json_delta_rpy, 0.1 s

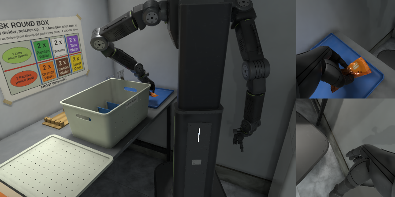R -40 -269 572, -21 0 -98, 98 0 -21, 81, tips 13 -10 103, 18 89 104, 3 90 105, -11 90 102, -24 88 86. L 256 223 800, -30 -8 -95, -73 66 17, 8, tips 13 -25 104, 13 -55 105, 6 -36 59, -8 -35 52, -18 -33 47. Base. Camera -985 233 1317, 91 1 -41, 0 -100 -3

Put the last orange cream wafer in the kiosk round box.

{"left": {"position": {"x": -0.3, "y": 0.4, "z": 23.0}, "rotation": {"roll": 0.0, "pitch": -0.3, "yaw": 0.8}, "grip": 0.08}}
